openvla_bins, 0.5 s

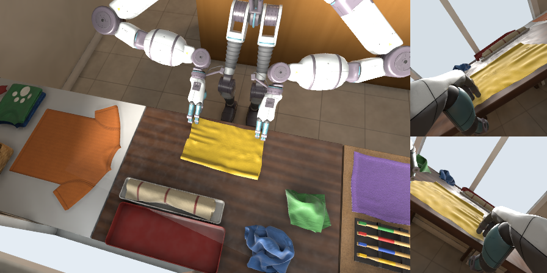R -35 -101 1204, -4 73 68, -26 65 -71, 62, tips 21 17 153, 30 99 154, 6 101 154. L 248 -34 1144, 1 65 76, 26 -73 63, 62, tips 22 -18 154, 30 -99 155, 6 -101 154. Base. Camera 1812, -7 -45 -89

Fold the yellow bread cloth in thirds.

131 123 137 86 120 135 127 128 128 128 128 128 128 128 126 128 131 120 141 74 115 138 126 128 128 128 128 128 128 128 130 128 128 128 128
